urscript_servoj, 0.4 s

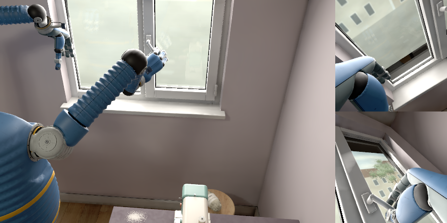R joints 138 38 10 103 -2 83 25, 861 -577 1355, 100 -1 1, -1 -82 57, 10, tips 26 63 196, 37 99 202, 7 100 201, -22 98 195. L joints 141 5 71 80 107 76 -109, 644 -112 1380, 0 0 -100, -100 0 0, 154, tips 26 17 196, 37 -167 199, 7 -168 200, -22 -169 194. Torso joints 295. Camera -832 -796 1975, 85 6 -52, 8 -100 1
servoj([2.4030, 0.6644, 0.1811, 1.8023, -0.0364, 1.4401, 0.4288]) # right
rq_move(238) # right
set_thumb([0.026, 0.063, 0.196]) # right
set_index([0.037, 0.099, 0.202]) # right
set_middle([0.007, 0.100, 0.201]) # right
set_ring([-0.022, 0.098, 0.195]) # right
servoj([2.4650, 0.0859, 1.2479, 1.3932, 1.8746, 1.3248, -1.9077]) # left
rq_move(0) # left
set_thumb([0.026, 0.017, 0.196]) # left
set_index([0.037, -0.167, 0.199]) # left
set_middle([0.007, -0.168, 0.200]) # left
set_ring([-0.022, -0.169, 0.194]) # left
set_torso([0.295])

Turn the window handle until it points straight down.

servoj([2.4007, 0.6887, 0.3448, 1.8511, 0.1454, 1.3700, 0.5124]) # right
rq_move(255) # right
set_thumb([0.029, 0.083, 0.189]) # right
set_index([0.036, 0.076, 0.194]) # right
set_middle([0.007, 0.087, 0.197]) # right
set_ring([-0.022, 0.089, 0.193]) # right
servoj([2.4664, 0.0900, 1.2485, 1.3978, 1.8747, 1.3242, -1.9070]) # left
